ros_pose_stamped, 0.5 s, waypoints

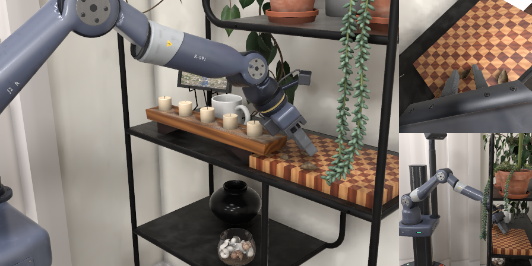R 320 697 49, 30 53 -79, 87 -49 1, 32. Camera 945 -189 438, -70 64 -32, 68 73 -3
pose: {position: {x: 0.3199, y: 0.6972, z: 0.0489}, orientation: {x: -0.817, y: -0.479, z: -0.280, w: 0.159}}
gripper: {position: 0.0323}

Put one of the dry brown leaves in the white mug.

pose: {position: {x: 0.3222, y: 0.7004, z: 0.0447}, orientation: {x: -0.817, y: -0.478, z: -0.280, w: 0.162}}
